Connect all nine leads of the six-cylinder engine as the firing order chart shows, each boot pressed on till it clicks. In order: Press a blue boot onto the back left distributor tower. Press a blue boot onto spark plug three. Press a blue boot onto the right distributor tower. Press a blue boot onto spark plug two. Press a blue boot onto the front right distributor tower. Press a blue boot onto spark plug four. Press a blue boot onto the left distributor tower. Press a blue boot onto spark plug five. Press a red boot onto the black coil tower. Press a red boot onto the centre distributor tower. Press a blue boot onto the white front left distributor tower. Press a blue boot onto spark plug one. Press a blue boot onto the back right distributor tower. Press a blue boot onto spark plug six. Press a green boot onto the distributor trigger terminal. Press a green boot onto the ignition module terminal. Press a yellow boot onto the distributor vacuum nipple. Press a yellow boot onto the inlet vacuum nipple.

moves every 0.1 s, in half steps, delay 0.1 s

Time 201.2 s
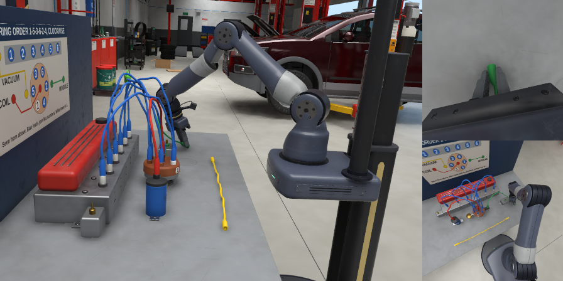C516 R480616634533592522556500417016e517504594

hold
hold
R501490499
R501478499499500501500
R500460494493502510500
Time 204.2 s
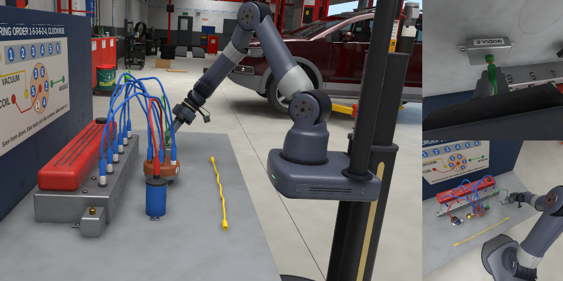C516 R462602614443579477539500408016e536488598

R503526500
R501524499
R501522499
R501512499
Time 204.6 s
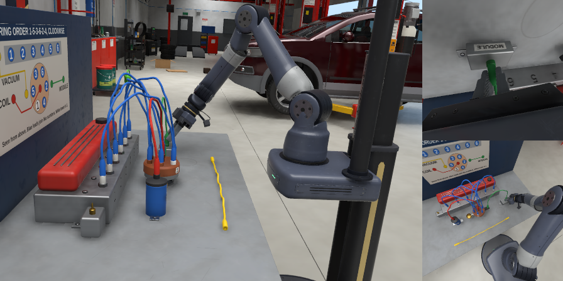C516 R462605614442578476539500408016e534490600

R501508499
R501502499
R501496499
hold
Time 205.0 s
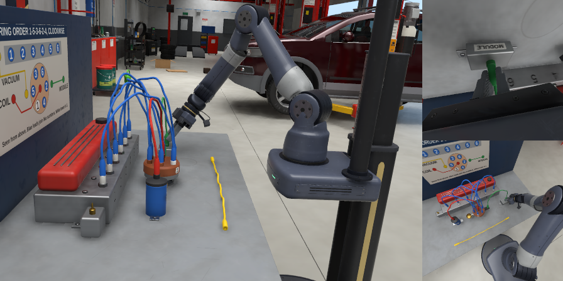C516 R462605614443578476539500408016e535490599

hold
hold
R503496500500498500510
hold
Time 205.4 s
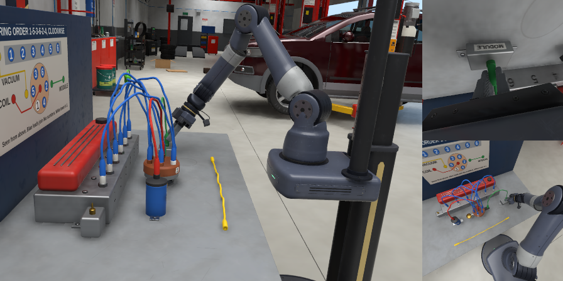C516 R462605614443579476539500408016e535490599

R503496500500500500500
R501498499
hold
R507492501
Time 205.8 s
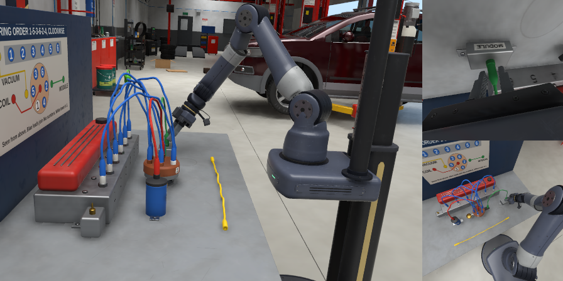C516 R462605614444579476539500408026e535489599

R514482505
R527464509
R537452511501496496500
R547448506505490489500
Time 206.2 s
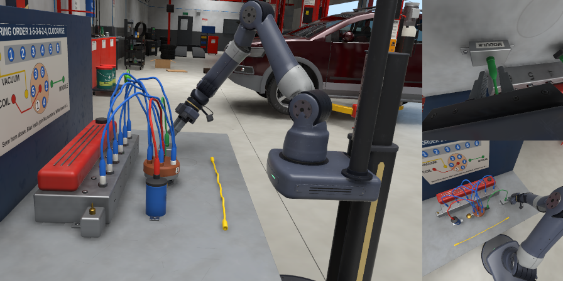C516 R466599616444579476539500408026e538486598

R551454499508484483500
R552464489512476476500
R555474480518470470495
R553484473522468468500
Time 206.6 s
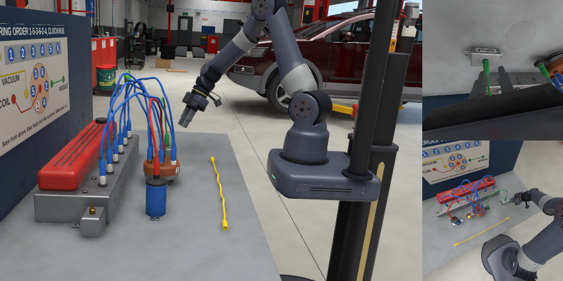C516 R478590615460588476553500415025e547479592

R553492468522468468500
R552498464525468468500
R549504464528468471500
R546508464528468474500
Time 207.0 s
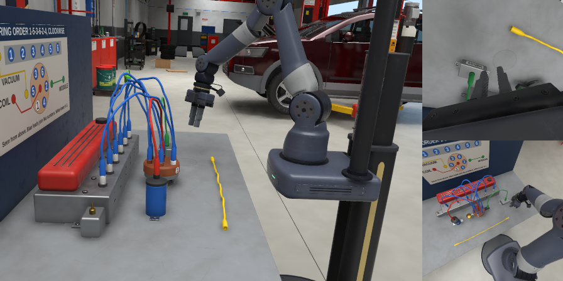C516 R489589608487598487571500430021e550475584

R543512464529468475500
R539516462531470477500
R536518462532470478500
R533520468535470481500
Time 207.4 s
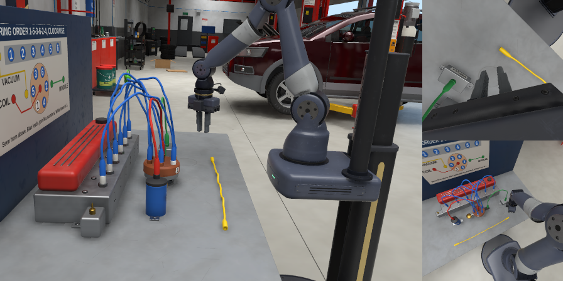C516 R498592599505599509586500449021e550473575

R531522471535470484500
R526522473536470485500
R524524475536470485500
R519526480537470488500
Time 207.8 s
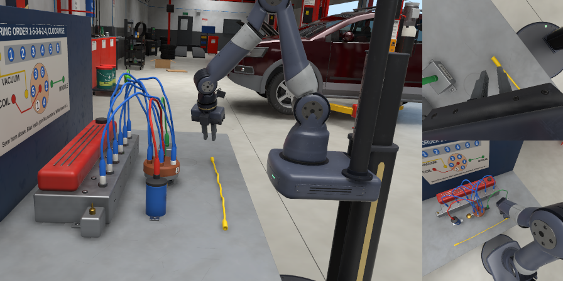C516 R504597593512592538595500470021e546473567

R517526483538470492500
R512526487538472495500
R511526491540472496500
R508524494537472499500
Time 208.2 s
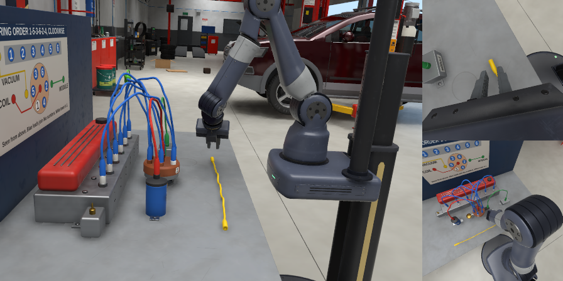C516 R508604589504573568600500494021e533481553

R504522496533476501500
R501516499523484500500
R503510500513490501500
hold
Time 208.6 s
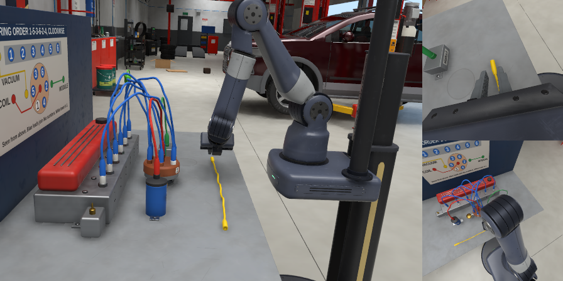C516 R508608588494560580600500508021e525488546

R501500501501498499500
hold
R501500501500500500500
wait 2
R500506511
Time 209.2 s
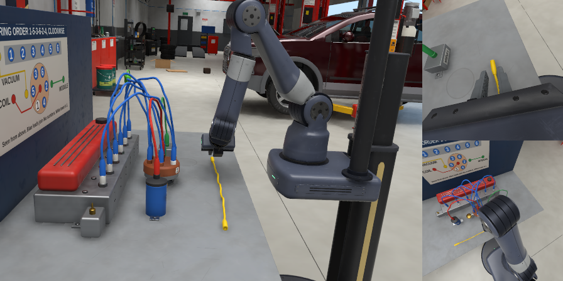C516 R508608588493559580600500509021e524490544

R499512521500502500500
R498522534
R497528541500502500500
R496530535
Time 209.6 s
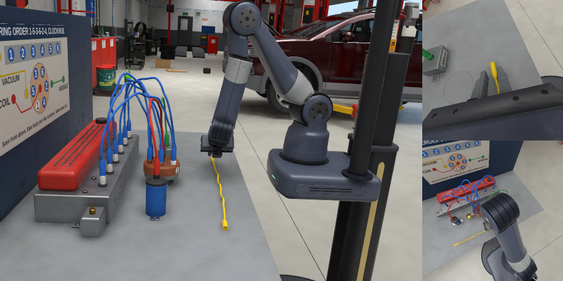C516 R508612593494559581600500508021e519494549

R499528524
R500520511
R500512506
hold
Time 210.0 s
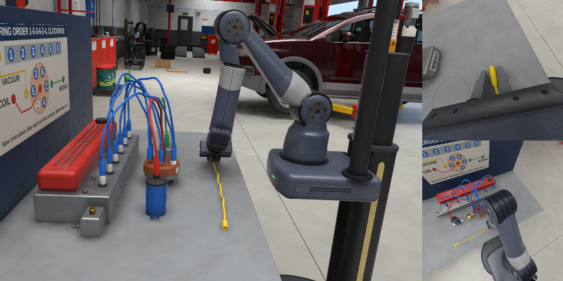C516 R507617598494559581600500508021e515498551

hold
R503500500499502501479
hold
R501498501500500500500
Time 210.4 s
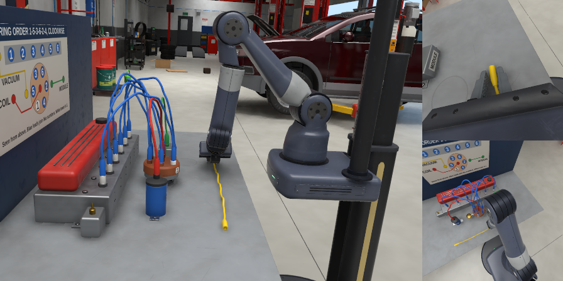C516 R507618598494559581600500507016e514498551

hold
hold
R500500500
hold
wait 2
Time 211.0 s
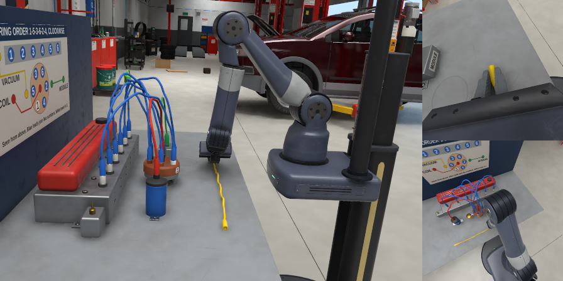C516 R507618598494559581600500507012e514498551

R501490501
R501478499497502500500
R501460493494508500500
R501444484489516500500
R499432469482528502500
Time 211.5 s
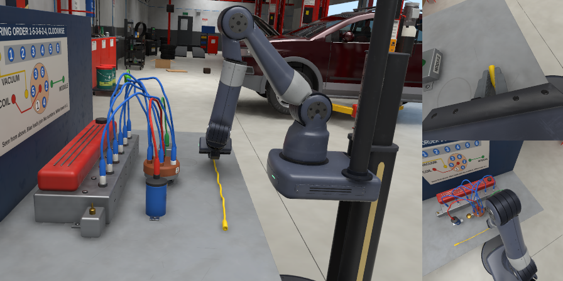C516 R507613597496561579600500504012e519493552

R499430458476536502500
R500438445472540503500
R500446436470542505500
R500454428470542508500
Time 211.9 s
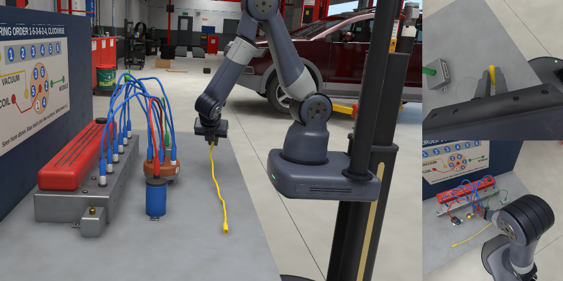C516 R507598588513574567598501480012e536479555

R500460422469542512500
R498466421471540513500
R497472419472542515500
R495476418472542518500
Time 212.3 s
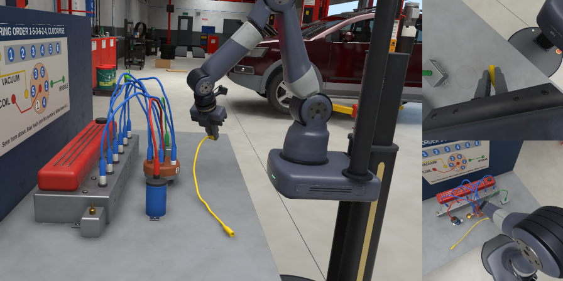C516 R507588569523589539585501448012e549472555

R493478418474540522500
R490482418475540523500
R486484417476540525500
R481488421478538526500
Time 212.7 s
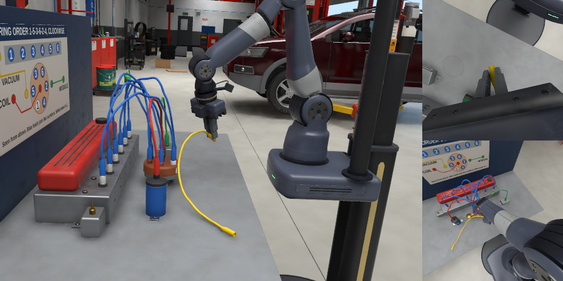C516 R505584553518597517568501427012e556470555

R477490425479540530500
R472492428481540532500
R467496430484538534500
R461502437487536534500
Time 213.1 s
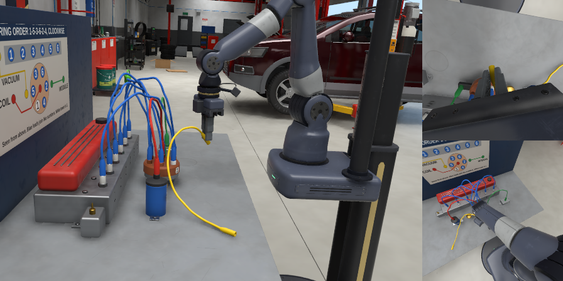C516 R500581536499600500545500410012e563468555

R455506443488536536500
R447512449491538538500
R443516456494536535500
R437524462495532534500
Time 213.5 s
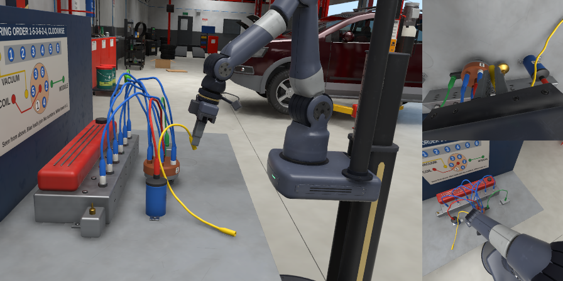C516 R490582522471596496518501402012e563468551

R433530469498530534500
R434536476499526530500
R437540481499520524500
R452536490500514517500
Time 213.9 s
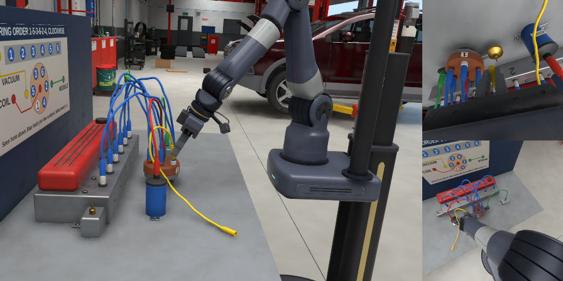C516 R476588515449586503495500400012e552473542

R473524496502508510500
R490512502
hold
hold
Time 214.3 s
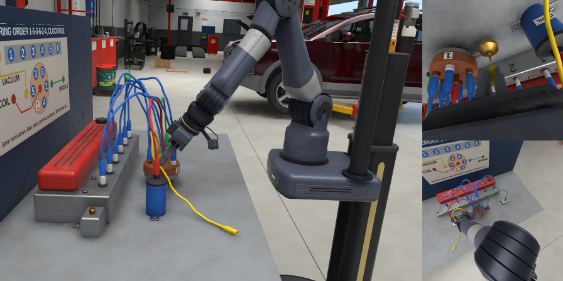C516 R469594513443582507488500401012e545478536

R501500501
hold
hold
hold
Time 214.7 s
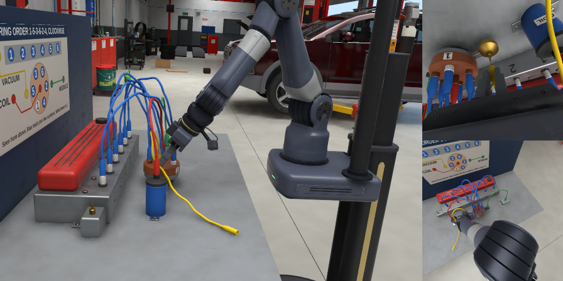C516 R469595513443582507488500401012e544478536

hold
R500502503
R500508503500500503500
R500514503
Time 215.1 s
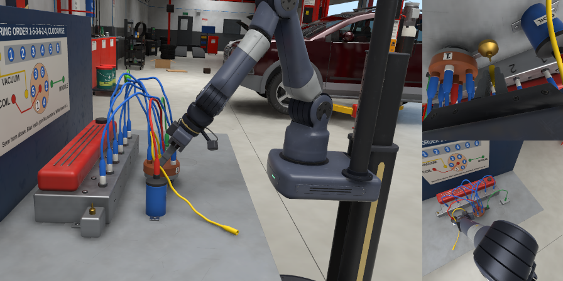C516 R469595513443582507488500401012e544478536

R501518501500500503500
R501520501
R501522501
R501522501
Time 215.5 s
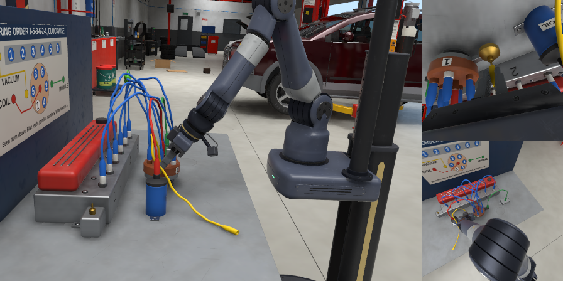C516 R468599513441581507488500401012e542480534

R500526503
R500522503
R500520503
R500510503
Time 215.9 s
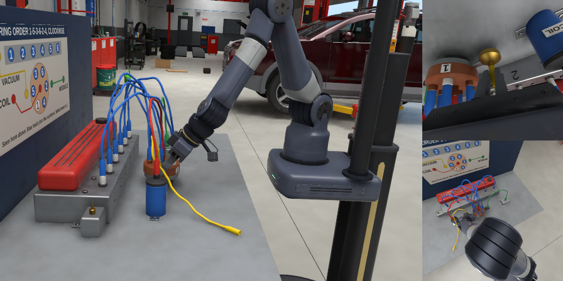C516 R469602513440580507488500401012e540482533

R500506503
R500500503
R500494503
hold
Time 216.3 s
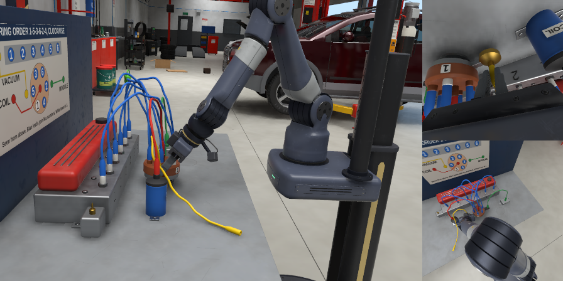C516 R469602513441580507488500401012e540482533

hold
hold
R500494503499500501510
hold
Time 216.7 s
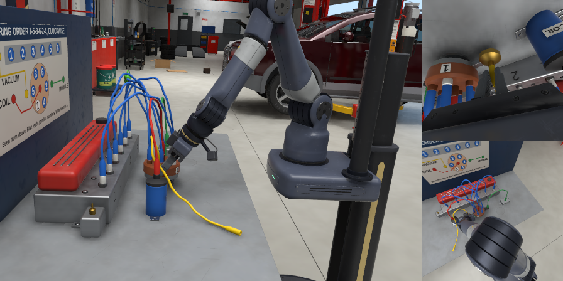C516 R469602513442581507488500401012e540482533

R500494503501500501500
hold
hold
hold
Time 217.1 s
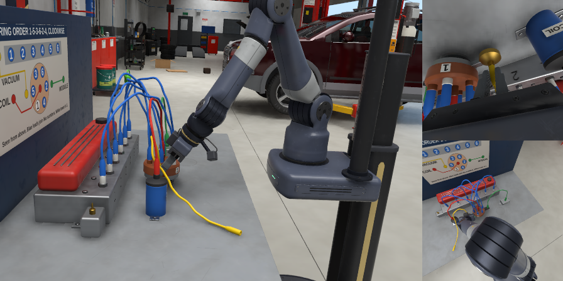C516 R468601513441581507488500401021e540481533

R503498500
R508490500
R517480500
R530462498
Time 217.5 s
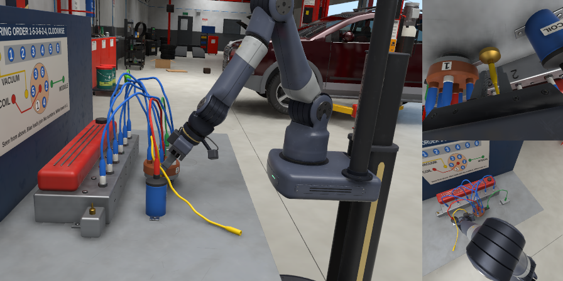C516 R469600513441580507488500401022e541481533

R544446495
R559436490500502497500
R572436483498506493500
R580452466497512486500
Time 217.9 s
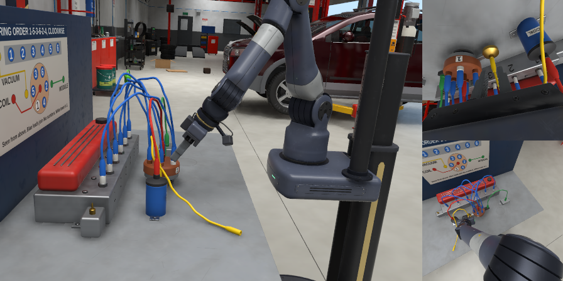C516 R482586510443582508486500401022e557472539

R584472445495518476500
R578504428492522468500
R570528418491524461500
R556544421488524458500
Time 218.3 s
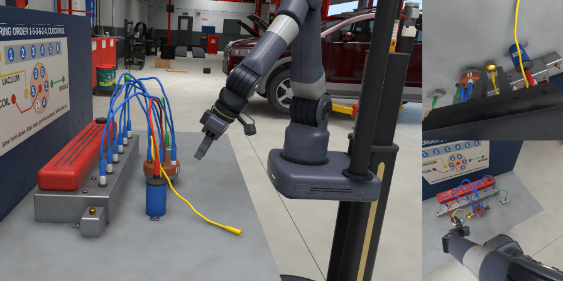C516 R498584498460591511473500404022e562471538

R545552427484522456500
R535554434481520457500
R528550441479518455500
R523546450476518455500
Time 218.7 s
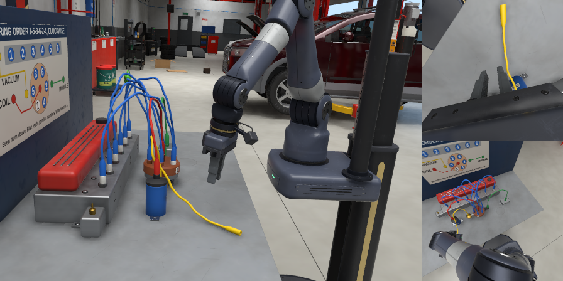C516 R508595482493600504458500409022e554477527

R519540460475518457500
R516534469475516457500
R514528471472516457500
R511524477471514458500
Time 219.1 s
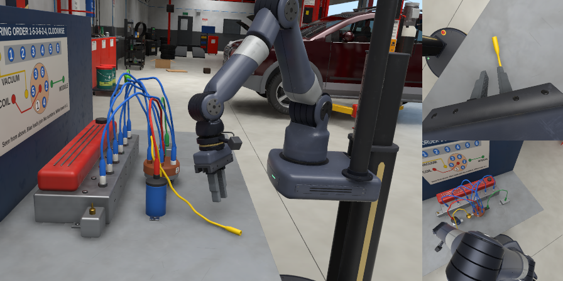C516 R512604473525596485447501415022e542485522

R510518484471514458500
R505514489469514460500
R504510493470514462500
R503506494470512465500
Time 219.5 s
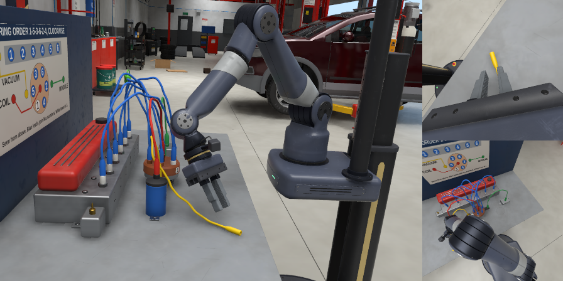C516 R514607470549578462439500421022e530494523

R503502497474512469500
R503500500480508478500
R501500501487504488500
R501500501494502494500
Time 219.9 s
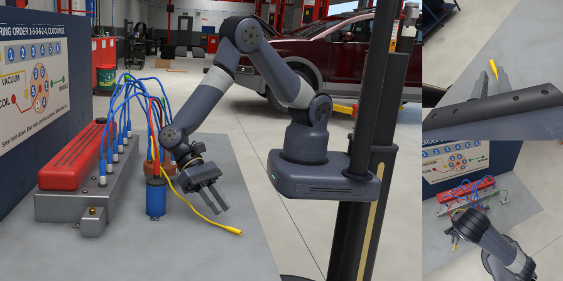C516 R514608469560559446433500425022e520502525

hold
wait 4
R502498504
hold
hold
